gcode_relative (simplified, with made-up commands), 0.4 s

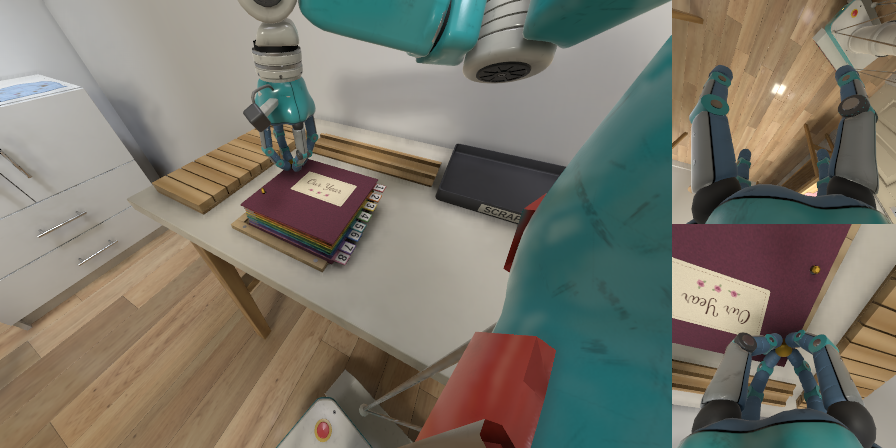R 430 -250 44, 2 0 -100, 98 -17 2, 13, tips 0 -12 122, 11 0 123, 0 14 123, -15 0 122. L 343 467 346, 0 1 -100, 0 -100 -1, 126, tips 0 73 123, 73 0 123, 0 -73 123, -73 0 123. Base. Head -45 46. Camera 133 -57 248, 49 -49 -72, -71 -71 0

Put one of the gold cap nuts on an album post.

T1 G91 G1 X1.1 Y-0.7 Z-0.9 A0.4 B0.2 C-51.3 S0.0
T1 M100 (index) 1.7 0.0 0.0
T1 M100 (middle) 0.0 0.3 -0.4
T1 M100 (ring) -1.6 0.0 0.2
